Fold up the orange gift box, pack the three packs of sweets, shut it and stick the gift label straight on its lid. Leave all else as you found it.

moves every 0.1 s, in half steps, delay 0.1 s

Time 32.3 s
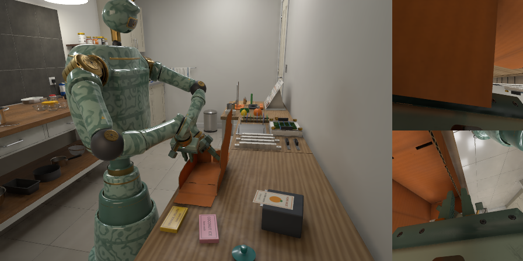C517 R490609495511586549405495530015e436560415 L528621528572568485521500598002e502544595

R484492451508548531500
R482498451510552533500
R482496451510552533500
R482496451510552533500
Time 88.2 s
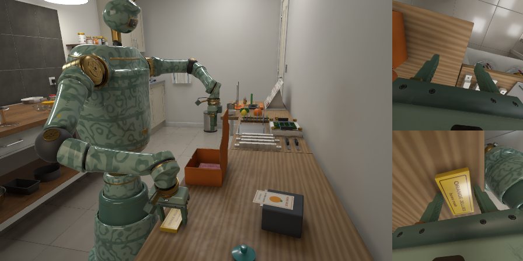C517 R481626415506597524403500524064e407555402 L522595574500600500521500598073e492514634

hold
R498500500500500500497
hold
R500500500500500500497
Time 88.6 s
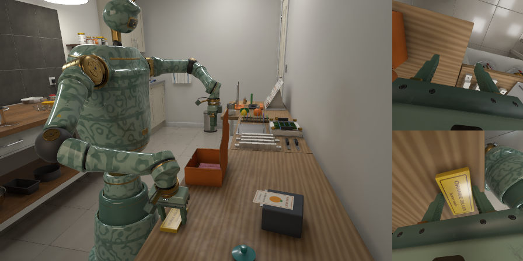C517 R481626415506597524403500524058e407555402 L522595574500600500521500598073e492514634

hold
R500498502500500500497
hold
R500498500500500500497
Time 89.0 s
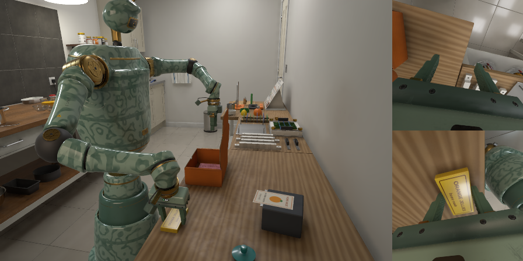C517 R481626415506597524403500524054e407555402 L522595574500600500521500598073e492514634

hold
R498490500
R498476500
R500452500
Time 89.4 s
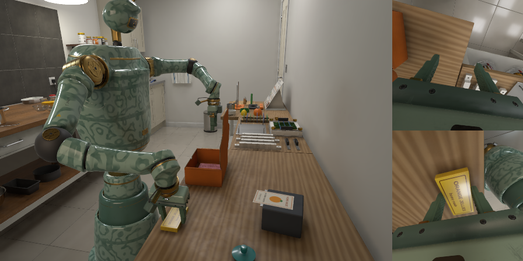C517 R481625415506597524403500524054e407555401 L522595574500600500521500598073e492514634

R500430500
R500418502
R500414506498502500500
R505422518496510502500
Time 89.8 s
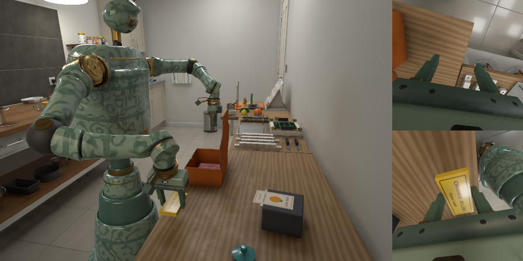C517 R481610416506597523403500524054e406548397 L522595574500600500521500598073e492514634

R511436537492520507500
R518454561487534509500
R524470580481546511500
R527482596481554513500
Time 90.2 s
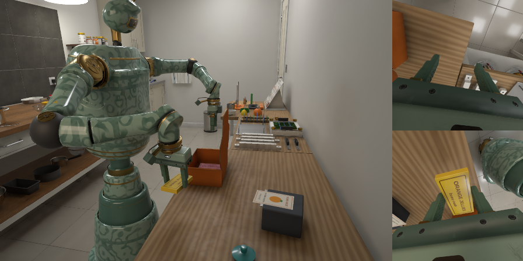C517 R484598425505599514410499543054e410544396 L522595574500600500521500598073e492514634

R530488604483560511500
R532492610487564509500e600522547
R532494614494566506500e598518555
R532498614500566502500e586514556
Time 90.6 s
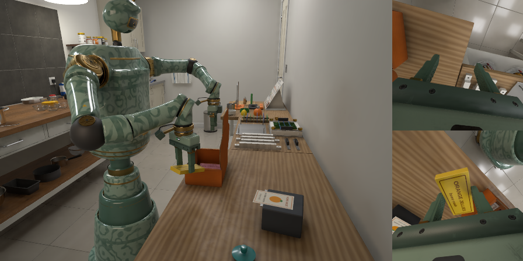C517 R491595448501600501437500578054e430548403 L522595574500600500521500598073e492514634

R532500612502566496500e574514559
R532502612503566488500
R530506610503564480500
R530508608504562476500
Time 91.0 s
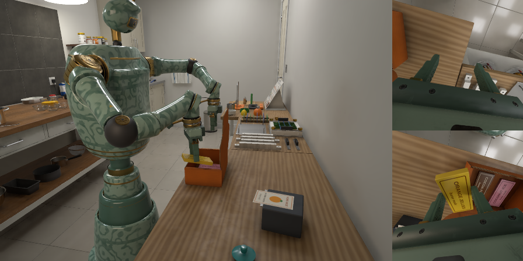C517 R498596472507600499481502598054e447551416 L522595574500600500521500598073e492514634

R530508606504562472500e542528575
R522504581504548478500e531524564
R509502539503524488500
hold
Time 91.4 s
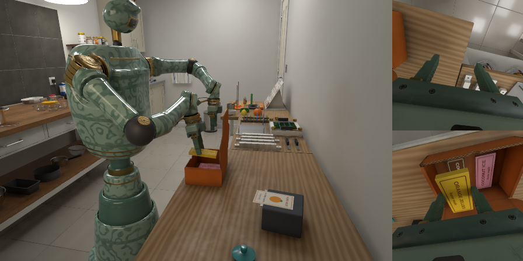C517 R504598492523597495518500598054e457556431 L522595575500600500521500598073e492514634

hold
hold
hold
R508528497
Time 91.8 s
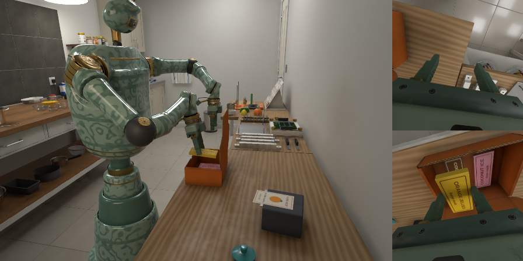C517 R504598492524597496519500598054e457556431 L522595574500600500521500598073e492514634

R516558495
R512572495
R506570498
R502562500
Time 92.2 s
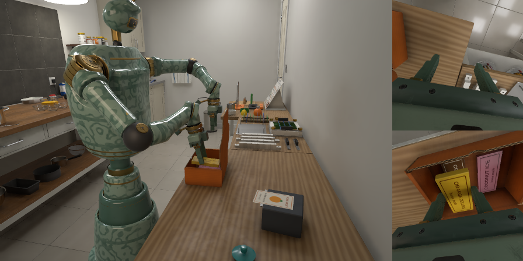C517 R507610491523597496519500598054e454561433 L522595574500600500521500598073e492514634

R502552500
R502542498
R500530500
R498514500
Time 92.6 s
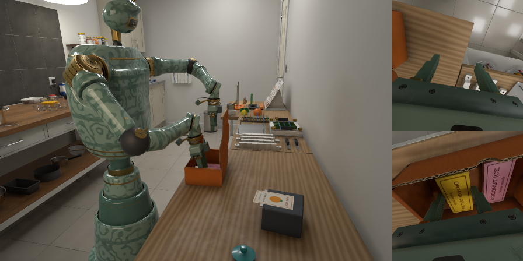C517 R507621491523597496519500598054e451566435 L522595574500600500521500598073e492514634

R498506500
hold
hold
R500498500
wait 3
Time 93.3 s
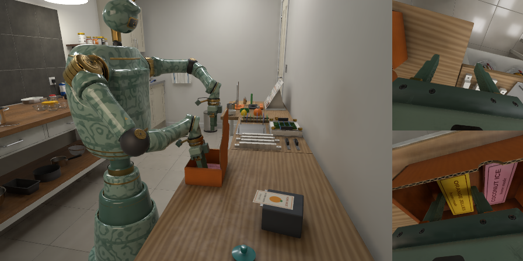C517 R507621491524597496519500598054e450566436 L522595574500600500521500598073e492514634

R498500500500500500519
hold
hold
hold
R500490500
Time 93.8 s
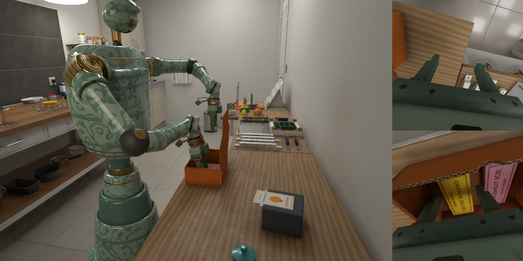C517 R507621491524597495519500598073e450566436 L522595574500600500521500598073e492514634

R498470500
R496450500500502500500
R494432500
R492418501
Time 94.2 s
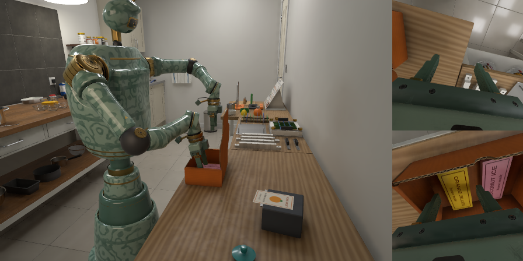C517 R507616491524597496520500598073e451565435 L522595574500600500521500598073e492514634

R488410501
R488422501
R494456500
hold
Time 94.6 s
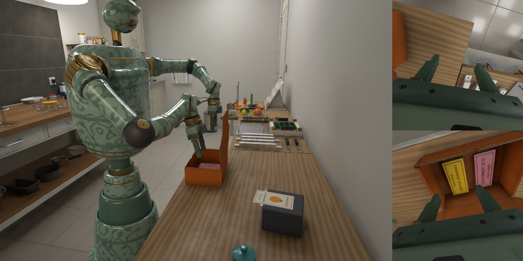C517 R505598491524597496520499598073e456557432 L522595574500600500521500598073e492514634

hold
hold
B495496503
B488490507
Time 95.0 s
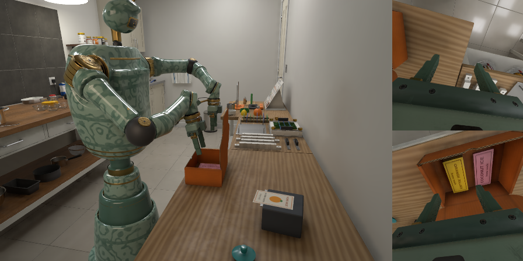C517 R505597491524597495520500598073e457556432 L522595574500600500521500598073e492514634

B482486510
B483486510
B490492506
hold
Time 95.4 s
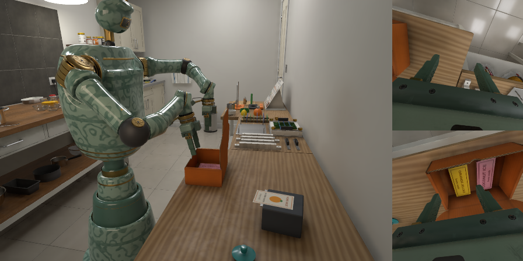C517 R498596490524597496518500598073e452556430 L513595574501600500519500598073e482514633

hold
hold
hold
hold
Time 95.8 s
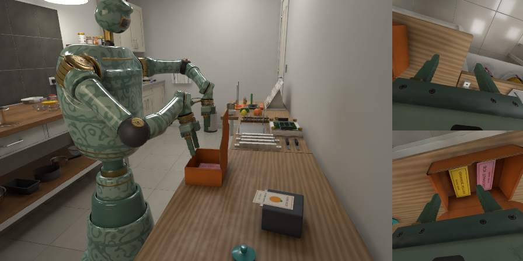C517 R498597490524597496517500598073e452556429 L513595574500600500519500598073e481514633

hold
hold
hold
hold
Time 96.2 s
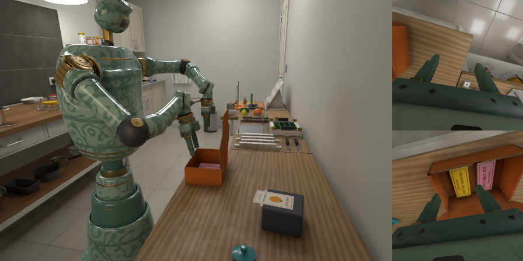C517 R498597490524597496517500598073e452556429 L513595574500600500519500598073e481514633

R503458490502470504500 L509472481492528497500
R506418477506440506500 L519446464484556495500
R506400471509428507500 L523434456481566493500
R504402472509426507500e505452466 L523434454479566493500
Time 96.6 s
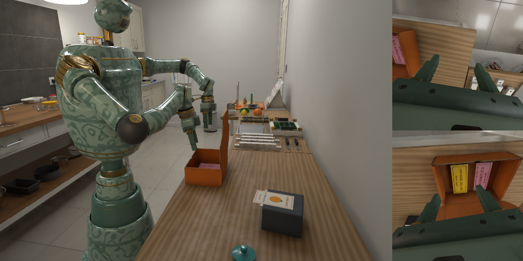C517 R498588488522598503496498600073e452552425 L515590570501600494538505592073e480513633

R509404479508426505500e511456479 L523434456479566493500
R513410489508428503500e517458491 L523436456479566493500
R522418504510434497500e525466510 L523440456479564491500
R532428526513438491500e530480530 L529448456479564491500
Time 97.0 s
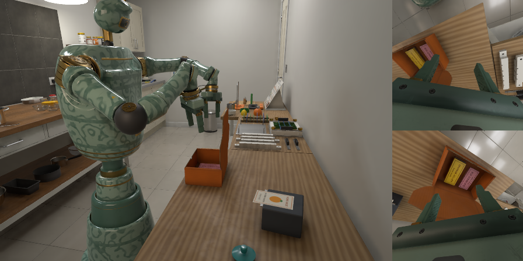C517 R500568484511598518445491583073e455542420 L520575561499598479578514561073e481511632

R544440551515442485500e534496552 L537464453477562490500
R555452568519446481500e537508571 L547480450475560488500
R562460580520450478500e536514588 L554496450475556484500
R564468586518456479500e533514598 L558510450475552484500
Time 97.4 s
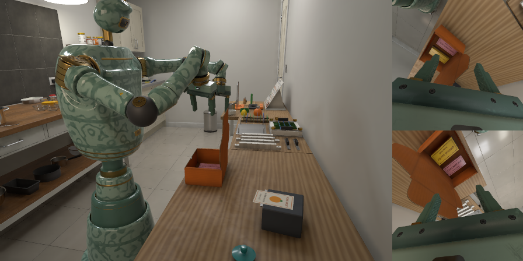C517 R509554493509594533414490550073e462540430 L528567550493593464597514517073e486512626

R568480585517468481500e530508602 L549522452477542488500
R568496579513478485500e523504601 L535530457483532489500
R557516564507486489500 L517538465489518493500
R540532547505494492500 L502544470496508496500
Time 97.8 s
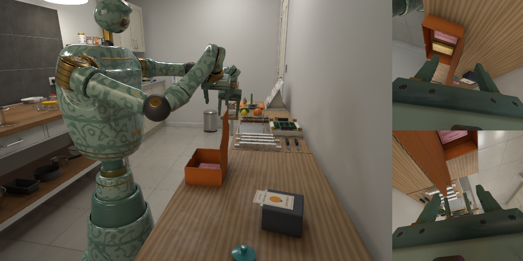C517 R524550511509588547403497524073e469541451 L539571540487587453598505483073e492520614

R520548525 L494546472
R505554508 L492542475500500498500
R500536500500502498500 L495528484
R500512500
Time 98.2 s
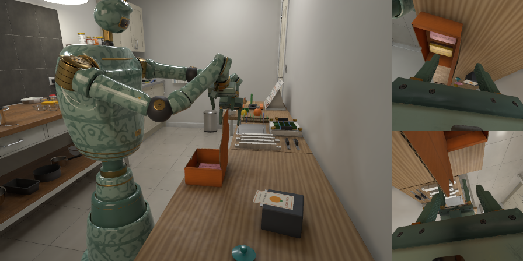C517 R529559517510586549402499520073e468545459 L539581534487587452598503479073e493526610

hold
R498500500
hold
hold
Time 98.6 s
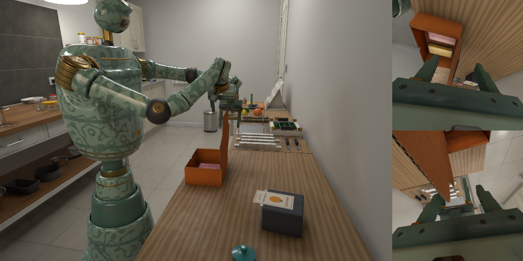C517 R529561517510586549402500521073e467547459 L538582533487587452598503479073e493527609

hold
R498498498
hold
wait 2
L498498500500500500460
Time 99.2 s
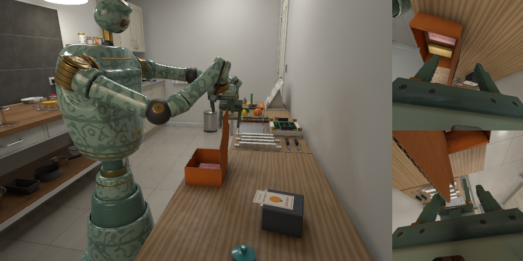C517 R529561517510586549402500521073e467547459 L538582533487587452598503479073e493527609

L498498500500500500460
L498498500500500500460
L500500500500500500467
hold
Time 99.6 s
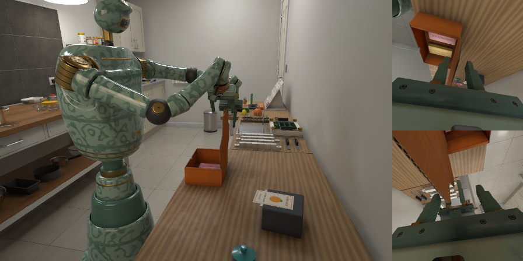C517 R529561517510586549402500521073e467547459 L538582533487587452598503479028e493527609

hold
R494500500 L496500498
R484498501 L494500498500500498500
R476498502 L494500498
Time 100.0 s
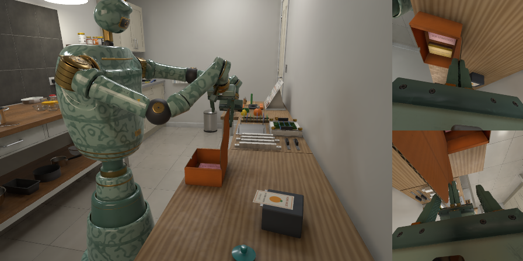C517 R529561517510586549402500521073e467547459 L538582533487587452598503479002e493527609

R470498504 L492500497500500498500
R466502506 L492500497500500498500
R460504507 L492500497500500498500
R457510509e485524493
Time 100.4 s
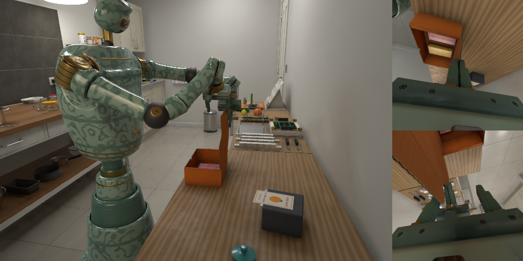C517 R523561518511586549402500521073e465550456 L537582533489587451598500479002e492527611

R457516511e482528495 L498498498
R461526511e482530495 L500498500500498502500
R467532508e480530497
R473538508e478532502
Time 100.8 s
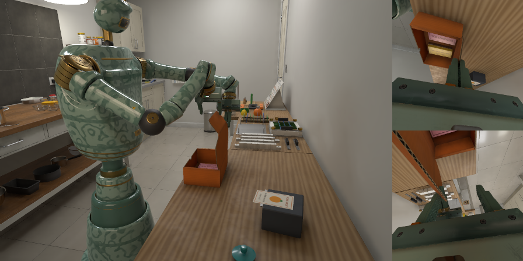C517 R515564520512586549402501522074e461556454 L536582533490587451598499478002e492527612

R480544505
R488548503
R496548500
R500540500
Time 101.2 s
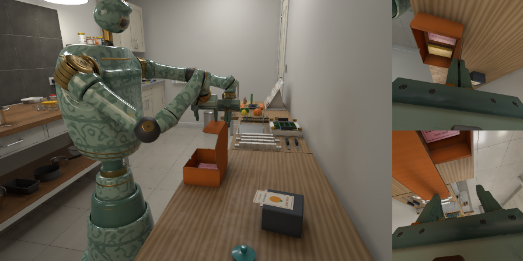C517 R511572521512586549402501521074e457562454 L536582533490587451598499478002e492527612

hold
R482494503
R456458505
R449432494e516474469
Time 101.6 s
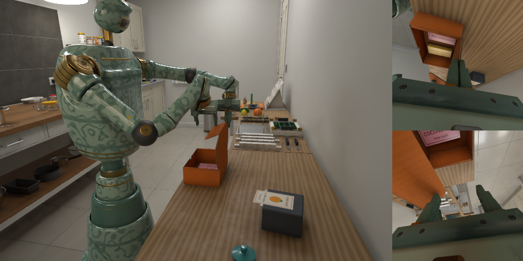C517 R510575521511586549402501521073e455564454 L536582533490587451598499479002e492527612

R466420472e523458456
R486434445e518456445
R502460418e501470434
R509482401e487484431
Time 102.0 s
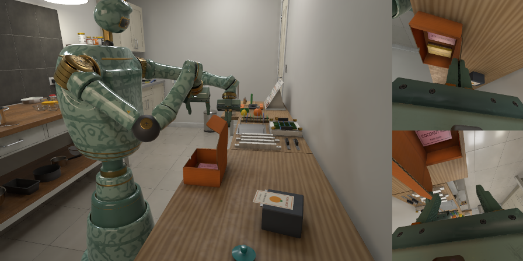C517 R503561515511586549402501521073e458557445 L537582533490587451598500479002e492527612

R512494393e477490431
R512498391e473490434
R512498391e471490438
R514500393e472488444
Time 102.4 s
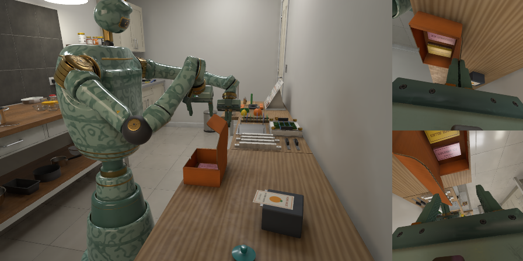C517 R505559493511586549402500521073e454555430 L537582533490587451598500479002e492527612

R514500393e472486450
R512500393498500500500e475486454
R512500395e477484460
R522510410e486490477
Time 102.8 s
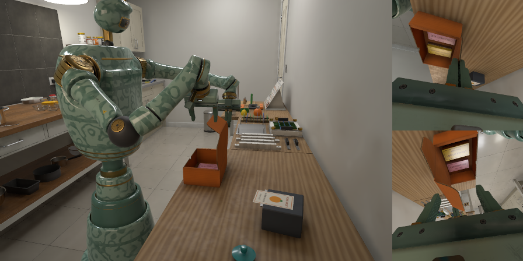C517 R508559469510586549402500521073e447552419 L537582533490587451598500479002e492527612

R537528433e500502504
R546546467 L500500500
R550560494
R539564515
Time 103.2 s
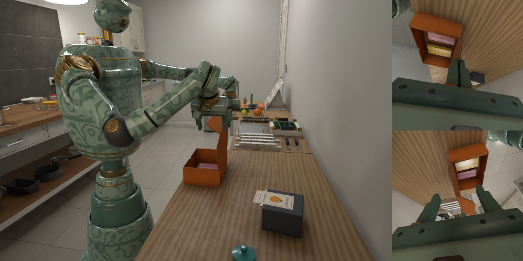C517 R515564454510586550402499520073e447552418 L537582533490587451598500479002e492527611

R522560526
R510554531e499536542
R506550532e497536540
R504538524e496526530
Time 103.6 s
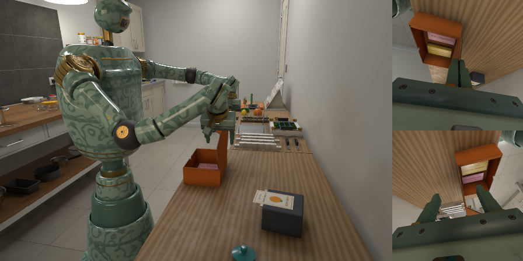C517 R521577458510586549402499520073e449558428 L537582533490587451598500479002e492527611

R501518512e497512514
hold
hold
hold
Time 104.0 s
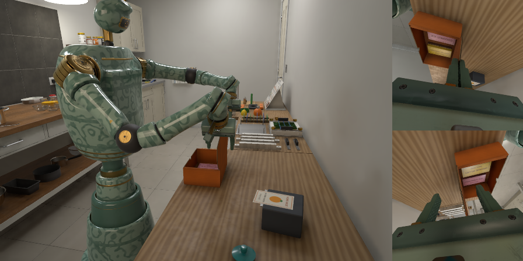C517 R522582462510587549402500521073e449562432 L537582533490587451598500479002e492527611

hold
R500498500500500500460
R500498500500500500460
R500500500500500498460
R498500500500500498460
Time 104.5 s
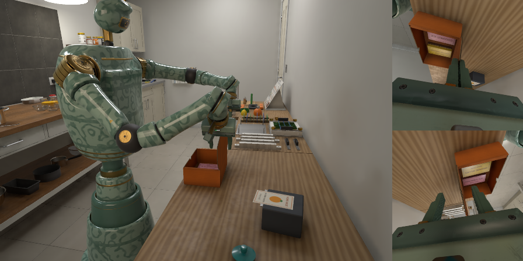C517 R522582462510587549402500521040e449562432 L537582533490587451598500479002e492527611

R498498500500500500500
hold
R498498500500504500500 L498498500500496500500
R492498503500520500500 L490498501500480500500
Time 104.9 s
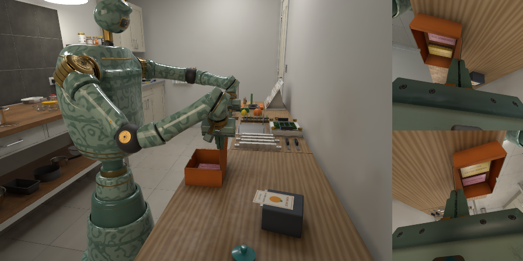C517 R522582462510587549402500521002e449562432 L537582533490587451598500479002e492527611

R486498505500540500500 L484498501500460500500
R483498509500550500500 L480498499500452500500
R483498509500550502500e462532501 L480498497500450500500e486480531
R485498511502550502500 L480498495500450502500
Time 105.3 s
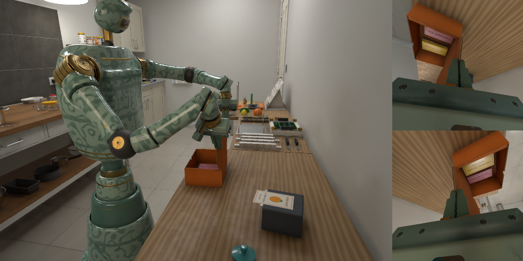C517 R520582462523587545410501544002e442567430 L534582533503587450600499504002e490526618

R485500511500550502500 L482498495500452502500
R485500513500550502500 L481500493498452502500
R487500513500550502500e481520515 L481500491500450502500
R489500515500548502500e488518523 L483498491500450502500
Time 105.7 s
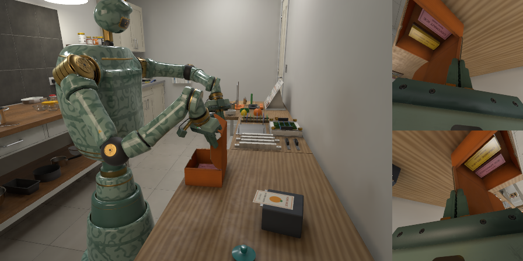C517 R516582465538586533433501574002e435573431 L531582532521586454592499540002e488522621

R491500517500548502500e492516525 L485500489500450502500
R493500517502548502500e498514528 L487500487500450502500
R493500517502548502500e500514534 L487500487498452502500
R495500518500548502500 L489500487498452502500
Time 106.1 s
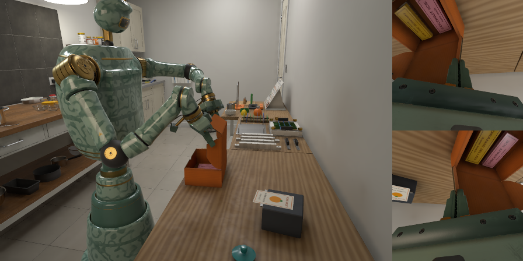C517 R515582468547586517465501594002e433576437 L528582530536587466570499572002e490521618

R495500518500550502500 L489500485500450500500
R497500518502550500500 L491500485500450500500
R499500518502548500500 L493500484498452500500
R501500518502546500500 L495500484498454500500
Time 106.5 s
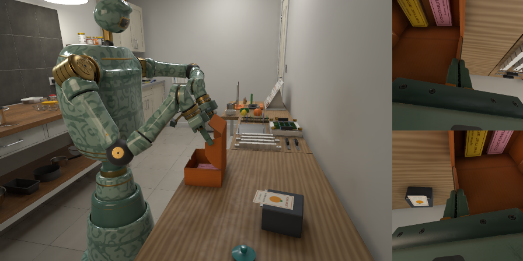C517 R514582471550586498502501600002e435579447 L525582527547586481539499592002e494521608

R499502516502544498500 L493502484498456498500
R491508513501532488500 L485508491495468488500
R481512509498518478500 L478512498492480478500e504510478
R473516508496508470500 L470518502492490473500
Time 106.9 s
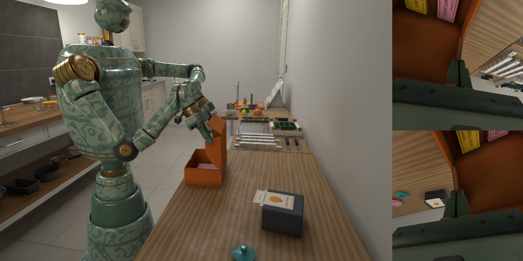C517 R514582475552584482533500595002e435581457 L524582524555584495509500600002e497521597

R468520506496502468500e451510429 L470520504492496469500
R468522506494500466500e448502424 L468524506492500469500
R470526506494500466500e451498433 L470526506492500467500e484568499
R472528506494500466500e456496443 L470528506490500467500e473594508
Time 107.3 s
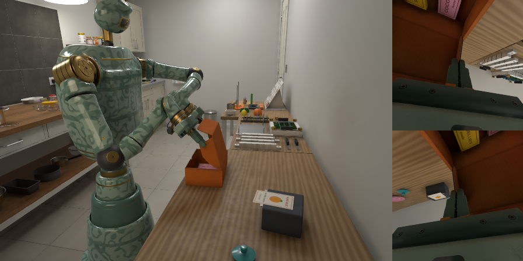C517 R507586477570567476535496593002e424583443 L518586525574567493506504600002e497528594

R472530504494500466500e460496453 L474530506490500467500e461604513
R476532504494500466500e465496462 L476530506490500467500e453600515
R478534504494500466500e470498474 L478530506490498467500e449590512
R480536503494500466500e475500484 L480532505492498467500e449578510
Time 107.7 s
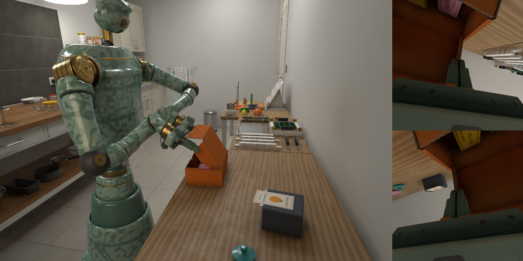C517 R502592478586544474533492594002e416582433 L512592526589544489508508599002e489549596

R482534501494502468500e479502493 L482530505492500469500e450566508
R488522501497502482500 L488520503495500480500
L494508502
R500504498502500502500
